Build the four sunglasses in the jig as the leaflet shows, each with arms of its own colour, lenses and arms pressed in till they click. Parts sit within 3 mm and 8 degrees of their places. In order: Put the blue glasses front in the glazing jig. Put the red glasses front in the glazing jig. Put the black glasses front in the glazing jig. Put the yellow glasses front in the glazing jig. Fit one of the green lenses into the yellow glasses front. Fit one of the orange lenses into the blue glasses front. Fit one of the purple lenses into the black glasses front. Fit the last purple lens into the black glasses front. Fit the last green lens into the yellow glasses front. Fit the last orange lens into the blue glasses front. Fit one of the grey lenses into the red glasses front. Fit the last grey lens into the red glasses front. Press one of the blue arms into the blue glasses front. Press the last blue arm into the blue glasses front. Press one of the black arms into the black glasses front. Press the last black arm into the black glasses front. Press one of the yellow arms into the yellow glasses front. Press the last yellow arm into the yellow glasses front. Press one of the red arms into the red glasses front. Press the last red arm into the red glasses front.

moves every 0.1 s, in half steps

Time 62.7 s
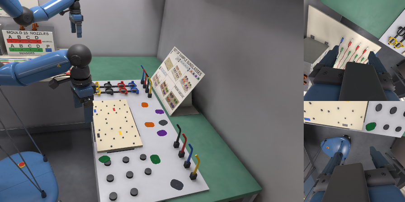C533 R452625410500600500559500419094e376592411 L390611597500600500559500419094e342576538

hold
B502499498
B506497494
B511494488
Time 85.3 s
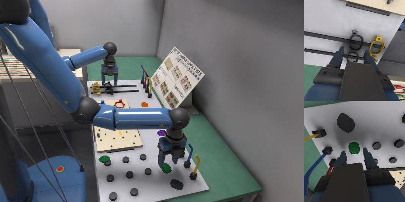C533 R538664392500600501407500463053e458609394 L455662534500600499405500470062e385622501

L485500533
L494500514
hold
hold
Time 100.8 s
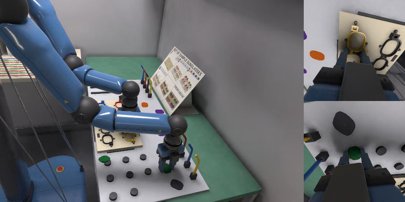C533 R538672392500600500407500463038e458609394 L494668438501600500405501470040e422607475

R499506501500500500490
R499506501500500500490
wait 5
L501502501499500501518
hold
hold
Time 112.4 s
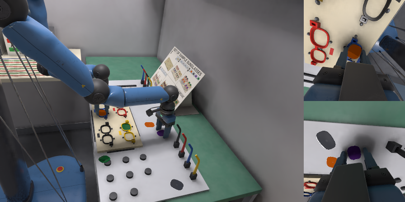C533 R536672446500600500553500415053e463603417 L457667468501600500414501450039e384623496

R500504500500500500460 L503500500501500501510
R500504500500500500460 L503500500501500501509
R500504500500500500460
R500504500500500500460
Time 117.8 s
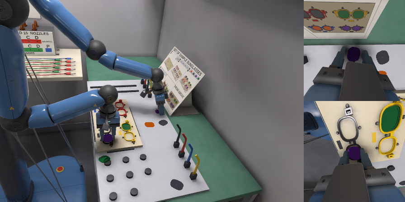C533 R473667423500600500596500527037e400622391 L537671491525597503512500401053e445593494

R500502500500500500500
R500502500500500500510 L500502500500500500460
R500502500500500500508 L500502500500500500460
L500502500500500500460
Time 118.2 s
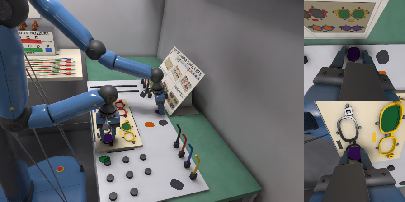C533 R473667423500600500596500527037e401622391 L537671491526597503512500401049e445593494

L500502500500500500460
L500502500500500500461
hold
R500500500
R500498500
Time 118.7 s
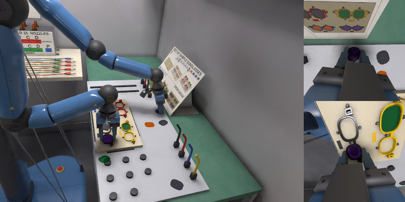C533 R473667423500600500596500527045e401622391 L537671491526597503512500401037e445593494

R500496500500500500467
R500496500
hold
hold
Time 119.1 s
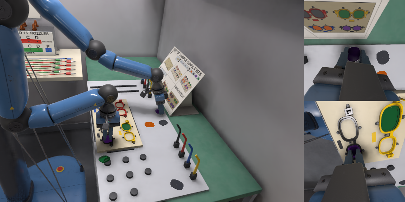C533 R473666423500600500596500527012e401622391 L537671491526597503512500401037e445593494

hold
R500506500
R500512500
R500514500
R500518500
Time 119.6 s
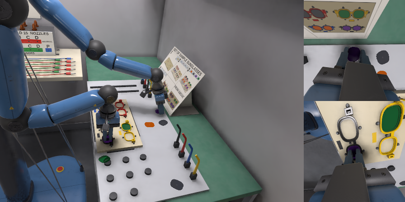C533 R473667423500600500596500527012e400622391 L537671491526596503512500401037e445593494

R500522500
R500524500
hold
hold
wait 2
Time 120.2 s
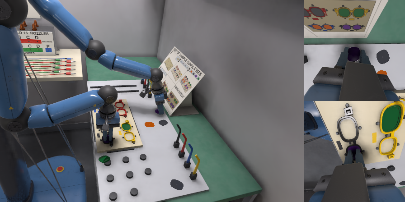C533 R473668423501600500596499526012e400622391 L536671491526596503512500401037e445593494

L507504502
hold
hold
R500520500 L506502500
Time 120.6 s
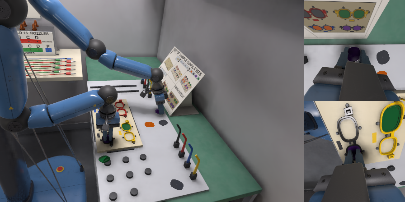C533 R473668423501600500596499526012e401622391 L537671492526597503512500401037e445592494

R500502500 L506484500
R500482497499498501500 L500464497500502500500
R499474479493486498500 L484460485500510500500
R497476456486474494540 L461468470500522500500
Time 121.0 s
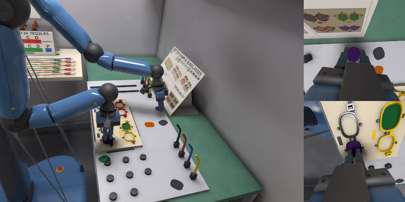C533 R473665421500600498595500531012e400622391 L536666490526597502509500400037e441597494

R495490433481462488540 L440480452500534500500
R497500421477454484540 L426494441500542500500
R499502422478452482540 L420502435500546500500
R501502431481456482540 L419504433500548503500
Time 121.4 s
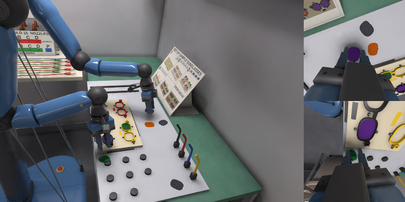C533 R472664403516597484578497563031e390620389 L519663477526596494475500403037e427608492

R502502449485468487530 L419504433500548503500
R503502468490480490500 L418502435500548500500
R502500485495490494500 L418502435500548500500
L416502433499548501500
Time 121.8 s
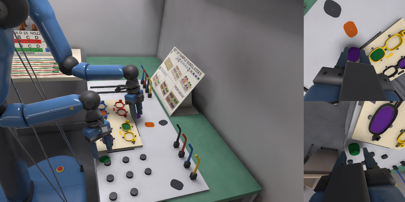C533 R473664397524595481569497573054e382618388 L503663464522597486446501416037e413615490

R500500500 L418502435499548501500
L418502435499548501500
L418502435499550501500
L419502436500548500500
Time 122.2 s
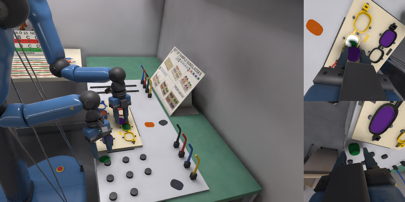C533 R473664397524595480569498573054e382618388 L483663448515596478416500445037e402619489

L424502442500544500500
L433502448499538501500
L451500461499528501500
L468500475499518501500
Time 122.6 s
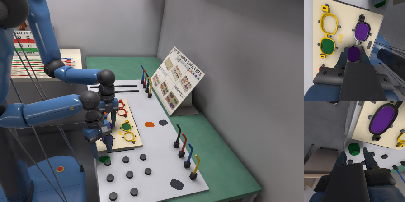C533 R473664397524595480569497573054e382618388 L470663438509596475405500468037e395621489

L485500487500510500500
hold
hold
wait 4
L497498500
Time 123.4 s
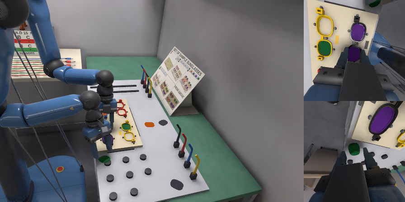C533 R473664397524595481569497573054e382618388 L469663437508596475404500471037e395621489

hold
hold
hold
R504516496
R507530493499500499500 L499502499
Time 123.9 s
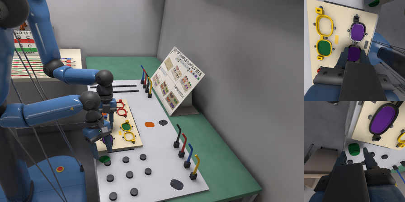C533 R473665397524595480569498573054e382618388 L468663437508596475404500471037e394621489

R509530492 L497510500499498501500
R506524495 L496518498500496503500
R503514497 L497514500
hold
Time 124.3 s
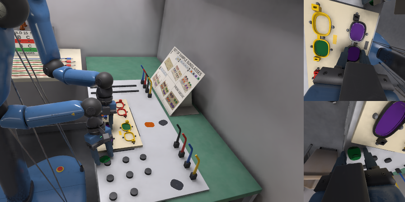C533 R474671396525595480569498573054e382618389 L468666437507597475405499469037e394621489

L500500500
R500500500500500500460 L500500500500498500510
R500500500500500500460 L500500500500500500509
R500498500500500500460
L500500500500500500500
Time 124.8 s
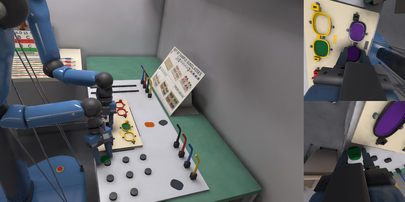C533 R474671396525595480569497573045e382618389 L468666437507597475405499469040e394621489

R500500500500500500460 L500500500
R500500500500500500490
R500500500500500500490
R500500500500500500490 L499500501508500503500
L498500504518500505500
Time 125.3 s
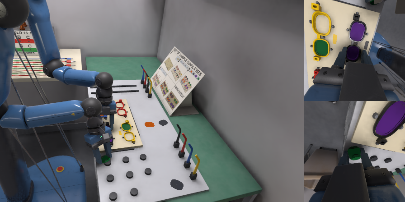C533 R474671396525595480569497573038e382618389 L468666437507597476405499468046e395621489

L498500507525500507500
L498500510528500510500
L498498507524500508500
L498498504515500505500
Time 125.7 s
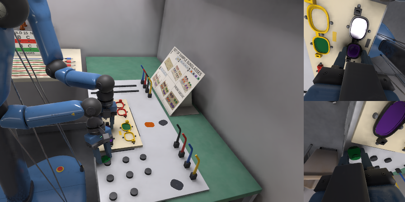C533 R474671396525595480569498573038e382618389 L467666439501600496405500468046e400619484

L499498501508500503500
hold
hold
L500500500500500500466
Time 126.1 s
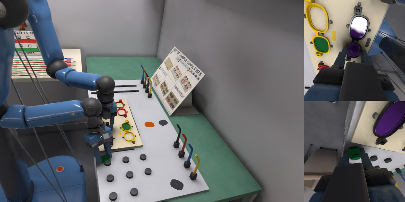C533 R474671396525595480569497573038e382618389 L467666439500600500405500468046e401618482

hold
hold
hold
hold
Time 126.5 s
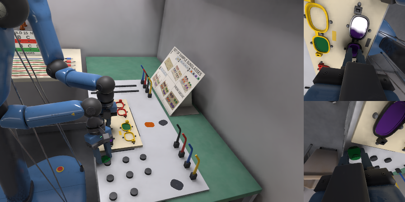C533 R474671396525595480569497573038e382618389 L467666439500600500405500468012e401618482

hold
L500502500
L500508500
L500512500
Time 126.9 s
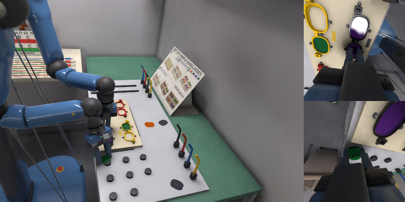C533 R474671396525595480569497573038e382618389 L467667439500600500405500468012e401618483

L500514500
L499516501
L499520501
L499522501
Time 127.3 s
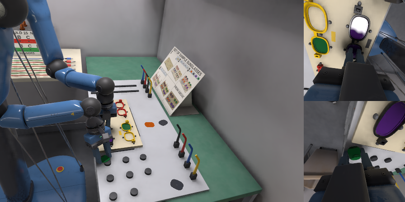C533 R474670396525595480569497573038e382618389 L467668439500600500405500468012e401618483

L500522500
hold
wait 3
R507502499
hold
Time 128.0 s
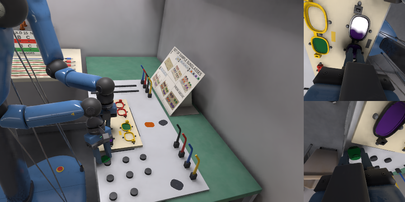C533 R474670396525595480569497573038e382618389 L467668439500600500405500468012e401618482

hold
hold
L501500501
L504480504500496500500
L522470512499484499500
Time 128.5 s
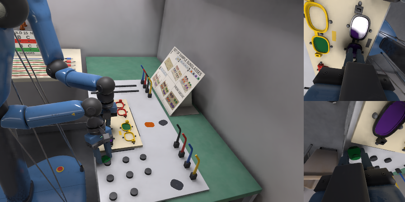C533 R474671396524595480569498573038e383619389 L467667439500600500405500468012e401618482

R503498497 L542476521496470498540
R501480499 L561488531496454498540
R503462503500502500500 L576496538494442497540
R513462520503508503500 L582500544496440496540
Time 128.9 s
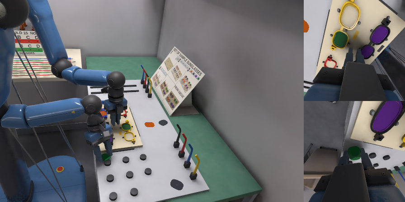C533 R475666396525595480569497572038e383619389 L480663446502600497421500438012e408616483

R525472539508516509500 L583502546496440496540
R537488561512526513500 L583500546497438494530
R548502578515532516500 L583500546497438494500
R553506584518534516500 L582500544499440493500
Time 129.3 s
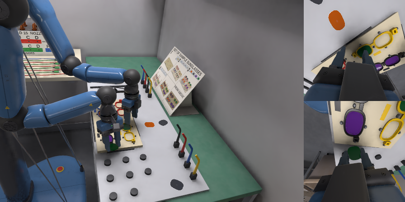C533 R483663408513598484581498558038e401622392 L498663456507600497458500409054e419611484

R553506584519536515500 L582500544499440493500
R549504580518534511500 L576500541499444493500
R543502572518528508500 L568498538499450493500
R532502555514520506500 L548498529500462494500
